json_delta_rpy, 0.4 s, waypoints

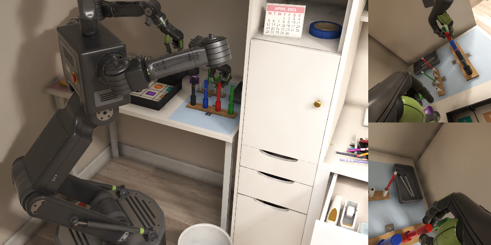R 525 -83 141, -1 1 -100, 99 -16 -1, 17, tips 15 30 124, 23 62 125, 6 62 125, -10 42 56, -22 41 51. L 454 183 194, -1 -1 -100, -71 70 0, 8, tips 15 -30 124, 15 -63 125, 7 -43 74, -9 -40 66, -21 -39 59. Base. Camera -402 -1419 1006, 41 73 -55, 87 -49 0

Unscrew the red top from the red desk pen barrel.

{"right": {"position": {"x": 0.2, "y": 0.6, "z": -0.3}, "rotation": {"roll": -0.4, "pitch": -0.5, "yaw": -56.1}, "grip": 0.22, "thumb": {"thumb_x": 0.0, "thumb_y": -1.2, "thumb_z": 0.9}, "index": {"index_x": 0.0, "index_y": 3.3, "index_z": 1.0}, "middle": {"middle_x": 0.0, "middle_y": 3.5, "middle_z": 1.0}, "ring": {"ring_x": 0.1, "ring_y": -1.9, "ring_z": 8.0}, "little": {"little_x": 0.8, "little_y": -2.0, "little_z": 6.9}}, "left": {"position": {"x": 0.2, "y": 0.8, "z": -0.3}, "thumb": {"thumb_x": -0.1, "thumb_y": 0.1, "thumb_z": 0.5}, "index": {"index_x": -0.2, "index_y": -0.6, "index_z": 0.0}, "middle": {"middle_x": 0.0, "middle_y": -0.1, "middle_z": 0.2}, "ring": {"ring_x": 0.0, "ring_y": -0.1, "ring_z": 0.1}, "little": {"little_x": 0.2, "little_y": 0.1, "little_z": -0.1}}, "base": {"forward": 0.1, "left": 0.1, "turn_left": 0.0}}
